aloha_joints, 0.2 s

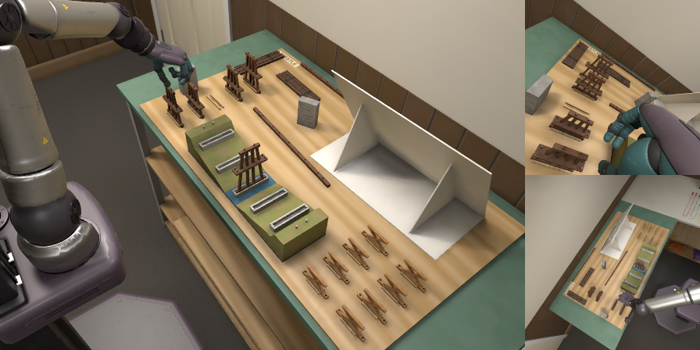R joints -59 19 -17 100 -35 44 76, 473 293 173, 0 1 -100, 98 -18 0, 23, tips 15 28 124, 24 66 125, 6 65 126, -10 40 66, -21 39 60. Torso joints 600. Base. Camera 115 -631 861, 38 55 -74, 82 -58 0
[-1.023, 0.334, -0.294, 1.743, -0.615, 0.763, 1.328, 0.24, 0.015, 0.028, 0.124, 0.024, 0.066, 0.125, 0.006, 0.065, 0.126, -0.010, 0.040, 0.066, -0.021, 0.039, 0.060, 0.600, 0.000, 0.000, 0.000]

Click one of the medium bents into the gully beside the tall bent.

[-1.013, 0.385, -0.239, 1.716, -0.606, 0.670, 1.226, 0.24, 0.015, 0.028, 0.124, 0.024, 0.066, 0.125, 0.006, 0.065, 0.126, -0.010, 0.040, 0.066, -0.021, 0.039, 0.060, 0.600, 0.000, 0.000, 0.000]
